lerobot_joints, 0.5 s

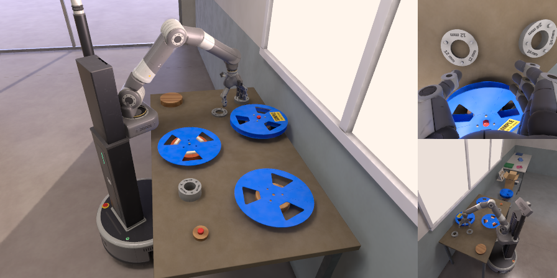R joints 39 32 30 95 -34 59 -18, 637 -165 97, 11 0 -99, 99 -2 11, 112, tips 0 -68 176, 30 66 178, 0 67 178, -30 66 178. Torso joints 708. Base. Camera -477 -1289 937, 51 62 -59, 78 -63 1
{"j1.pos": 39.1, "j2.pos": 32.2, "j3.pos": 29.8, "j4.pos": 95.3, "j5.pos": -33.7, "j6.pos": 59.4, "j7.pos": -18.3, "grip.pos": 73, "thumb_x.pos": 0.0, "thumb_y.pos": -68.3, "thumb_z.pos": 175.7, "index_x.pos": 30.3, "index_y.pos": 65.9, "index_z.pos": 178.1, "middle_x.pos": 0.0, "middle_y.pos": 66.7, "middle_z.pos": 178.0, "ring_x.pos": -30.3, "ring_y.pos": 65.9, "ring_z.pos": 178.0, "t1.pos": 708.4, "forward.pos": 0.0, "left.pos": 0.0, "turn_left.pos": 0.0}

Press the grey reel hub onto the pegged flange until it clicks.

{"j1.pos": 22.1, "j2.pos": 49.4, "j3.pos": 24.3, "j4.pos": 63.7, "j5.pos": -42.9, "j6.pos": 81.2, "j7.pos": -20.9, "grip.pos": 74, "thumb_x.pos": 0.0, "thumb_y.pos": -67.9, "thumb_z.pos": 175.2, "index_x.pos": 30.3, "index_y.pos": 66.3, "index_z.pos": 178.0, "middle_x.pos": 0.0, "middle_y.pos": 66.9, "middle_z.pos": 177.6, "ring_x.pos": -30.3, "ring_y.pos": 66.3, "ring_z.pos": 177.9, "t1.pos": 708.1, "forward.pos": 0.0, "left.pos": 0.0, "turn_left.pos": 0.0}
